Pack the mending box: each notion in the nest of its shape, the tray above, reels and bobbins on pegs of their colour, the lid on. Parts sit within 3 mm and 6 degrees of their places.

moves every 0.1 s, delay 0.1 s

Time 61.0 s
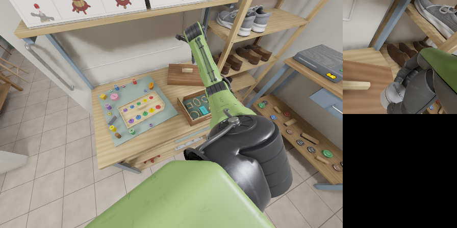C558 R538606416505600507557491582036t516519625i523571626m507570625r490543555e549593331

R499479500e500479500
R500479499t500509498i500494498e500479500
R500478499e500478500
R500477500e500477500
R500477500e500477500
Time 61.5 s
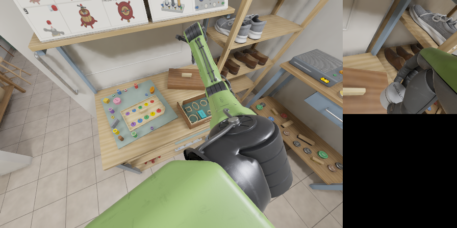C558 R538607416505600507557491582036t516519624i524570625m507570625r490543555e549593331

R500478500e500478500
R500478499e500479500
R500479500e500479500
R500478500e500479500
R500480500e500479500
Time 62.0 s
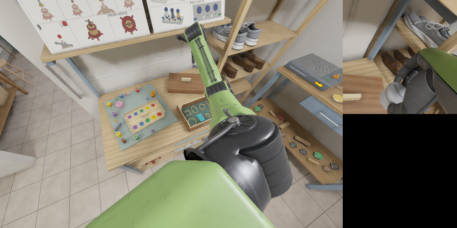C558 R538607416505600507557491582036t515519624i524570625m507569625r490543555e549593331

R499478499e500479500
R499479499e500479500
R500479500e500479500
R500482500e500480499
R500485500e501481498
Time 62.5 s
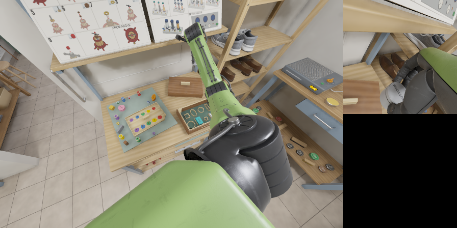C558 R538607416505600507557491582036t515519624i524570625m507569625r490543555e549593331

R500490499e500487499
R500494499e500494500
hold
hold
Rt499510499
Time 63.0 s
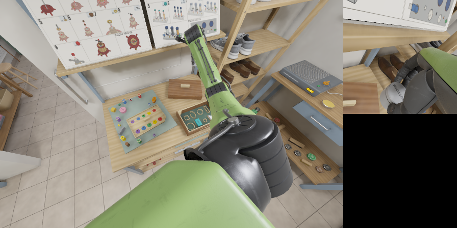C558 R538608416505600507557491582036t515519624i524570625m507569625r490543555e549594331

hold
hold
R501505496500501500500
R504515491500503499500
R507525485500505499500
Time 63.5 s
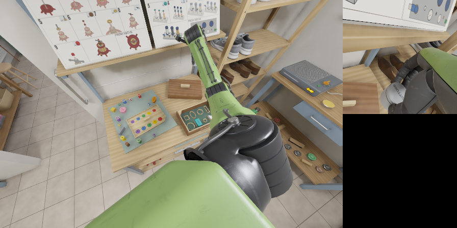C558 R538609416505600507558491581036t514519625i524570625m507570625r490543555e549594330

R509532480500505498500t502510498m499496498
R511537475501505498500
R512542471501504497500
R513544470502502497500
R513545470502499497500
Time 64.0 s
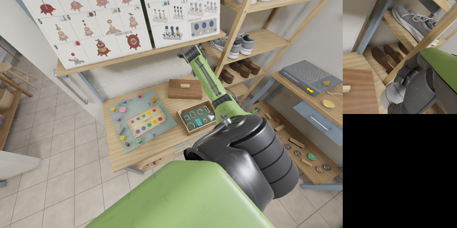C558 R543626405510599508564488576036t515519624i524570625m506569624r490543555e559603320

R513545470503496498500
R513545470502493498500
R513546470501490499500
R513546471501487499500
R513543472500486500500
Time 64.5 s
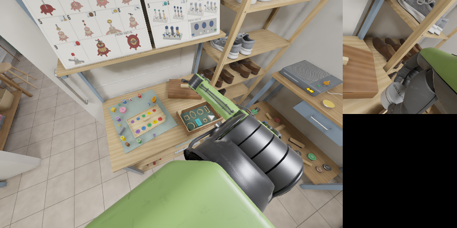C558 R551650389513598513556482581036t515519624i524570625m506569624r490543555e575609302

R512540474499486501500
R511536477499487502500
R510532480498489503500
R507521486499492502500
R503509493
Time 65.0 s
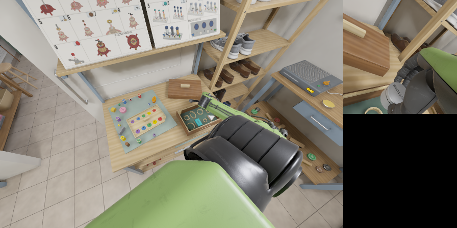C558 R557670377508599515536483592036t515519624i524570625m506569624r490543555e588605289

R500502498
hold
hold
hold
R500501500499503501500
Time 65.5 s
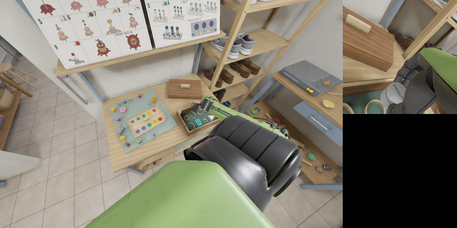C558 R558672375507599515533484593036t515519624i524570625m506569624r490543555e589604288

R501503501499507501500t500510499
R501505502498510501500
R500507502497512501500
R501513502496513502500
R501519502496512503500
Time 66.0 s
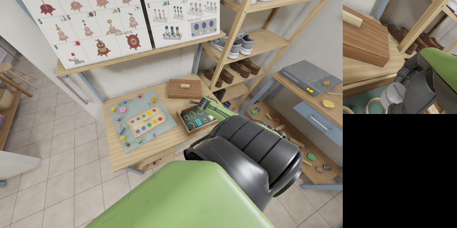C558 R558675375507599510547488587036t514519625i524570625m506569624r490543555e585609289

R501523501497503502500
R501523500498494501500
R501519500499490501500
R500514500500491501500
R500510500500493500500
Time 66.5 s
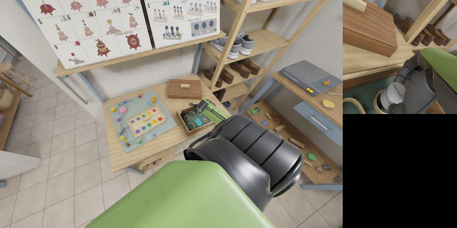C558 R559686376504600506546493589036t514519625i524570625m506569624r490543555e578614288

R500508500500495500500
R500505500500496500500
R500504500500497500500
R500503500500498500500
R500502500500498500500
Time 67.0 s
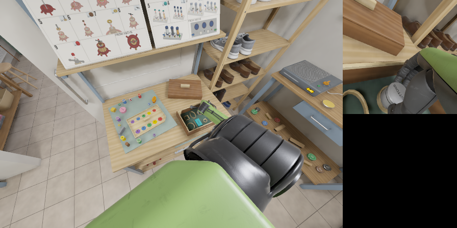C558 R559690376503600507538493592036t514519625i524570625m506569624r490543555e578615287

R500502500
R500503499500498500500
hold
hold
hold
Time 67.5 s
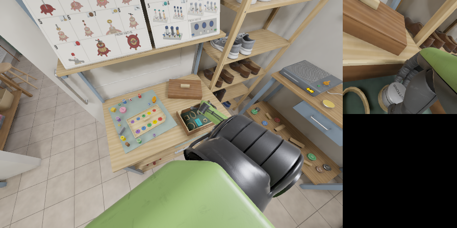C558 R559691376503600507536492593036t514519625i524570625m506569624r490543555e577615287

Rt500505500i500497500m500498500
Rt500499500i500499500m500499500
Rt500498500i500501500m500502500
Rt500497500i500503500m500503500
Rt500497500i500504500m500504500
Rt500495500i500507500m500507500r500499503
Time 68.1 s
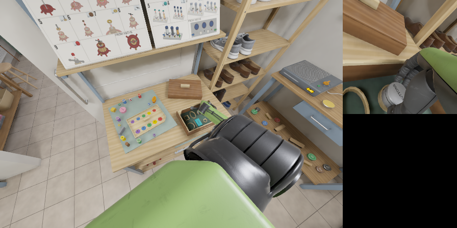C558 R559691376503600507536492593041t514516625i524572625m506572625r490543555e577615287

Rt501497500m500506500r500499505
Rt501499499i500504500m500505500r500499505
Rr500499505
Rt500501500r500499505
R499496500r500499504
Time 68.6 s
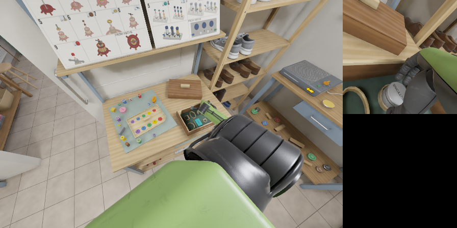C558 R559691376503600507536492593050t515514624i524579625m506579625r490542562e577615287

R499490500501500500500r500499503
R500483500502501499500
R500477499502501498500
R500476499502503499500
R500479500501506499500
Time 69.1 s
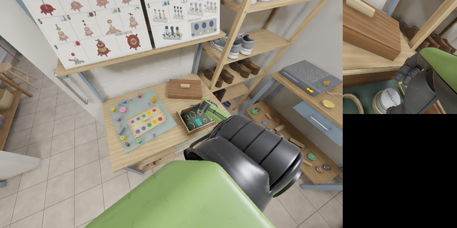C558 R559683376505599509537489592050t515514625i524579625m506579625r490540566e581612287

R499487500500506499500
R499494501500503500500
R500499500
hold
hold
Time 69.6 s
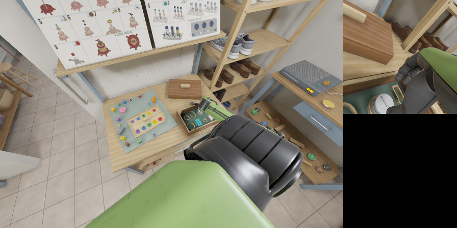C558 R559679376506599510543488590050t515514625i524579625m506579625r490540566e583610288

R490497503500498500500t500492500i500509500m500509501
R478494506499496500500t500490500i500511500m500511501
R468492509499494500500m500509500
R462490510499492501500
R456488512499491501500
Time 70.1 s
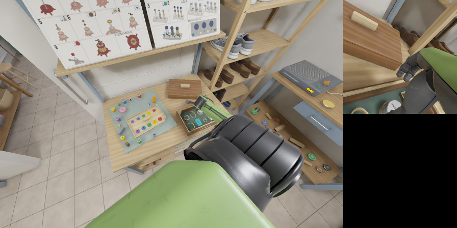C558 R549676379505599509537489592069t515505625i524589625m506589625r490540566e579613290

R452487513499490501500
R450486514498489500500
R450487513498489500500
R449487514498488500500
R449487514498488501500
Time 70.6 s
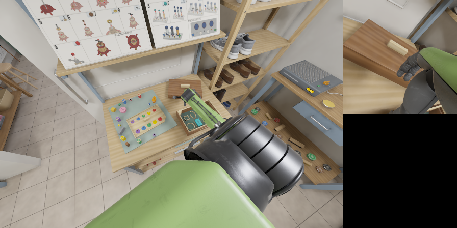C558 R524669385503600507519492598070t515504625i524590625m506590625r490540566e562621295

R449486514499488501500
R450486514498488500500
R450486514498488500500
R449486514498488500500
R449487514498488500500
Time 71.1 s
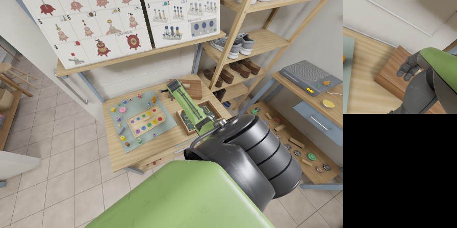C558 R498662393502600504497496600070t515504625i524590625m506590625r490540566e540623303

R449486514498488500500
R450487514498488500500
R451487513499488500500
R453488512499489500500
R457488512499490501500
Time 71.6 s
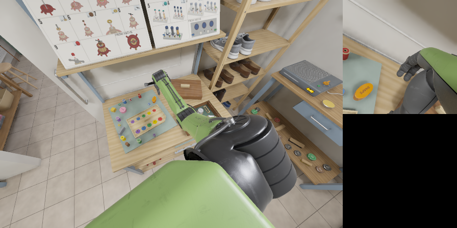C558 R472656400502600501475500597070t515504625i524590625m506590625r490540566e518616313

R463489510500492500500
R470491507500493501500
R482495504500496500500
hold
hold
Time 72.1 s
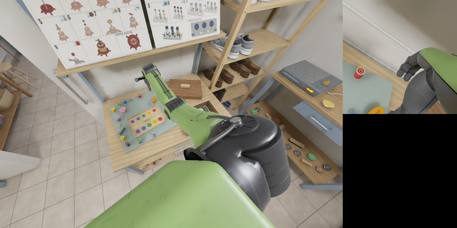C558 R457651405502600500464501593070t515504625i524590625m506590625r490540566e505605319

hold
B500500504
B500500517
B500500535
R497500499 B500500552
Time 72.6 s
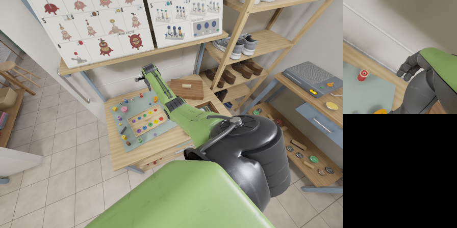C558 R457651405501600500464500593070t515504625i524590625m506590625r490540566e505605319

B500500562
B500500566
R500499499501500500500 B500500564
B500500555
R501500500500500500500 B500500542
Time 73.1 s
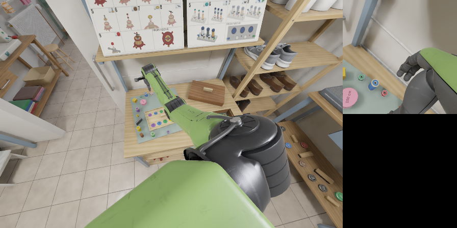C558 R457651404501600501464500593070t515504625i524590625m506590625r490540566e507605319

B500500523
R501500500
R502500500
hold
hold
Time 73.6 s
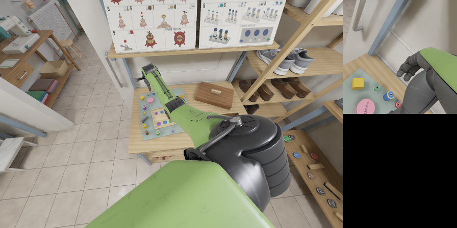C558 R457651404501600500464500593070t515504625i524590625m506590625r490540566e504606319

hold
hold
R500502500
R501508500e500508500
R501516500e500517500
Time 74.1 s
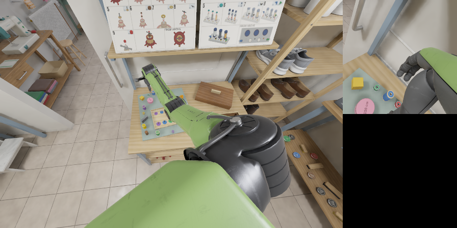C558 R457652404501600500464500593070t515504625i524590625m506590625r490540566e505605319

R500523500e500522500
R499527500e500522500
R499525500e500521500
R500522499e500521500
R500520500e500521500
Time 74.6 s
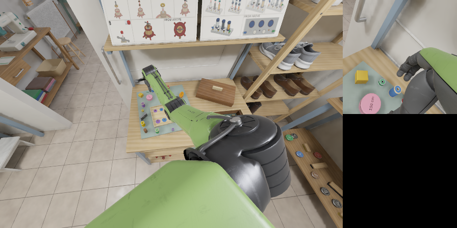C558 R457653404501600500464500593070t515504625i524590625m506590625r490540566e504605319

R500520500e500521500
R500520500e500521500
R500515500e500521500
R500508500e500515500
R500502500
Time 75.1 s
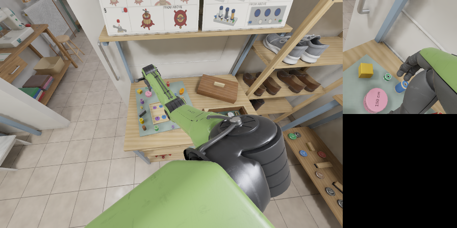C558 R457652404501600500464500593070t515504625i524590625m506590625r490540566e504605319

hold
hold
hold
R495508499500499500500
R490516499500498501500
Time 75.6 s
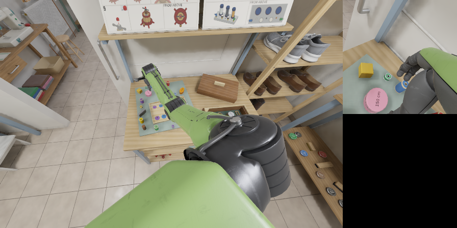C558 R457651405501600501464500593070t515504625i524590625m506590625r490540566e504605319

R491525499500498501500
R496529500
R499528500500499500500
R500523500
R500516500
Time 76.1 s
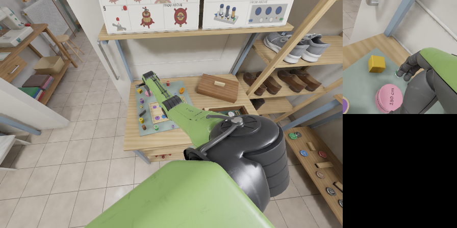C558 R454665404500600500461500592070t515504625i524590625m506590625r490540566e502603320

R500511500500500500500
R500507500
R500506499
R500503500
hold
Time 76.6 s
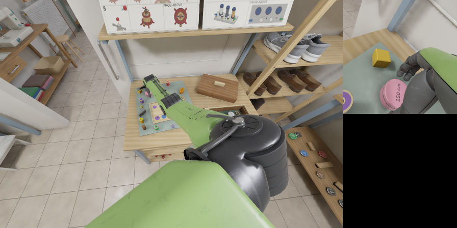C558 R454670404500600500461500592070t515504625i524590625m506590625r490540566e500601321

hold
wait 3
R499500500500500500500
hold
hold
hold
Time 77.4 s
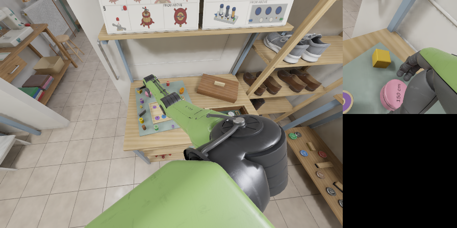C558 R454670404500600500461500592070t515504625i524590625m506590625r490540566e500600322

Rt500503500i500496500m500496500
Rt500504500i500495500m500495500
Ri500495500m500495500
Rt500504500i500495500m500495500
Ri500495500m500495500
Rt500503500i500495500m500495500
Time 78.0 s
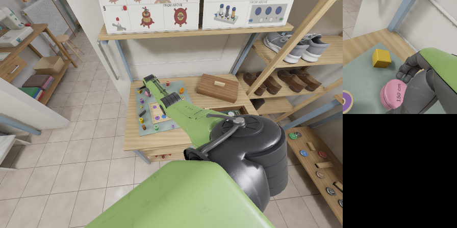C558 R454670404500600500461500592059t515509625i524583625m506583625r490540566e500600322

Rt500504500i500495500m500495500
Ri500495500m500495500
Rt500504500i500495500m500495500
Rt500504500i500495500m500495500
Rt500499500i500498500m500498500
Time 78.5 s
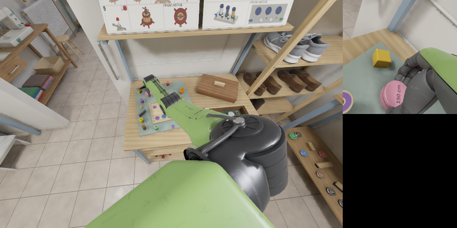C558 R454670404500600500461500592049t515512625i524576625m506576625r490540566e500600322

Rt500504500i499499500
Rt500510499i499497499m500498499r500500497
hold
Rt501510499i500495499m500495499r500500497
Rr500500497
hold
Rr500500497
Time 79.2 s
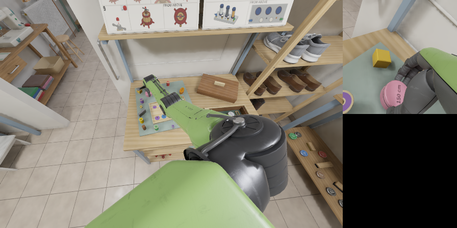C558 R454670404500600500461500592046t515514625i524575625m506575625r490540561e500600322

hold
R500499500t500509499r500501497
R500494500
R500488500
R501482500500501500500r500501498
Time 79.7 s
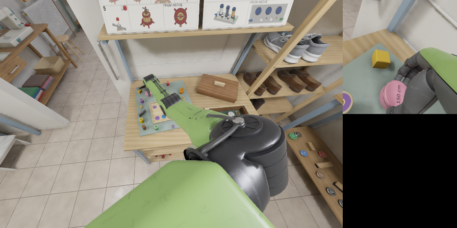C558 R454668404500600500461500592046t515514625i524575625m506575625r490541558e500601321

R504480497500502501500
R509480492500503501500
R516482487500504500500
R522485482500505500500
R527488477501505500500
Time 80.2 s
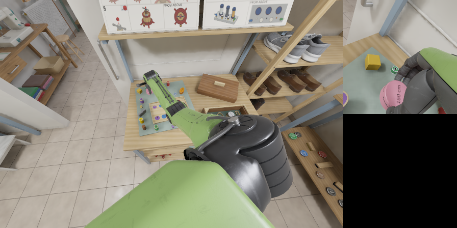C558 R459658401500600500466500594046t515514625i524575625m506575625r490542556e506609316

R532490473501505500500
R537491470501506500500
R539493468501507500500
R541495467501507499500
R542496466501508499500
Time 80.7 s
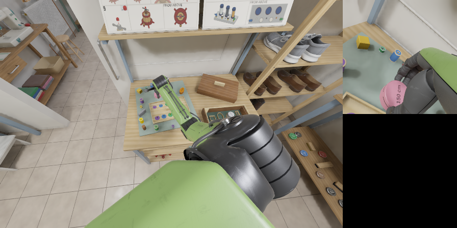C558 R477654386499600503476497597046t515514625i524575625m506575625r490542556e523623304

R542496466501508499500
R542497465501509499500
R543497465500510500500
R543498466500511500500
R543498466501510500500
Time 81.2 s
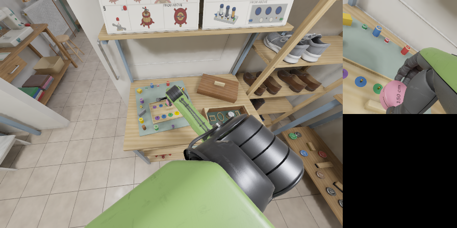C558 R499651367501600505492495600046t515514625i524575625m506575625r490542556e547627291

R542497467501510500500
R541497467500511499500
R538496469500510499500
R535496472500509499500
R531496475500507498500
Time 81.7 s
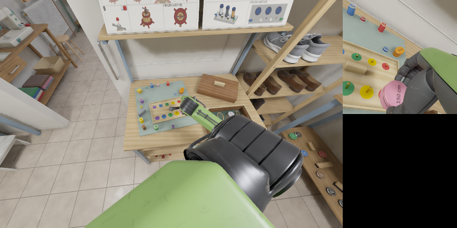C558 R520650350502600507510493599046t515514625i524575625m506575625r490542556e575619281

R525497480500505498500
R514498488500503499500
hold
hold
R499500500
